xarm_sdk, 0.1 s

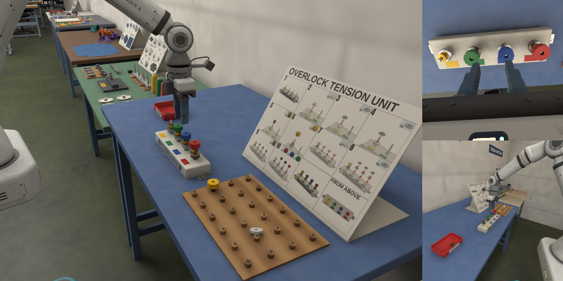R 550 -208 131, -1 1 -100, -19 -98 -1, 38. Camera 79 -982 497, 54 72 -44, 80 -60 -1
arm.set_servo_cartesian([549.9, -207.8, 131.1, -179.6, 0.4, -10.9])
arm.set_gripper_position(296)

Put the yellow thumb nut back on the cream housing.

arm.set_servo_cartesian([539.4, -258.5, 129.9, -179.8, 0.4, -10.9])
